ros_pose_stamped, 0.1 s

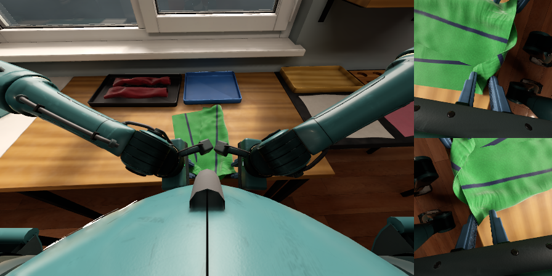R 307 -82 27, 31 20 -93, 95 -6 30, 22. L 306 49 26, 30 -25 -92, -95 -9 -29, 22. Base. Head 0 52. Camera 105 0 433, 62 0 -78, 0 -100 0
right_pose: {position: {x: 0.3070, y: -0.0821, z: 0.0266}, orientation: {x: 0.704, y: 0.685, z: 0.184, w: 0.036}}
right_gripper: {position: 0.0225}
left_pose: {position: {x: 0.3064, y: 0.0485, z: 0.0263}, orientation: {x: -0.712, y: 0.674, z: -0.198, w: 0.015}}
left_gripper: {position: 0.0223}
base: {forward: 0.0000, left: 0.0000, turn_left: 0.000}
head: {pan: 0.001, tilt: 0.902}

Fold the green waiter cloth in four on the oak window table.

right_pose: {position: {x: 0.3063, y: -0.0819, z: 0.0322}, orientation: {x: 0.705, y: 0.687, z: 0.172, w: 0.033}}
left_pose: {position: {x: 0.3051, y: 0.0500, z: 0.0324}, orientation: {x: -0.711, y: 0.677, z: -0.190, w: 0.010}}
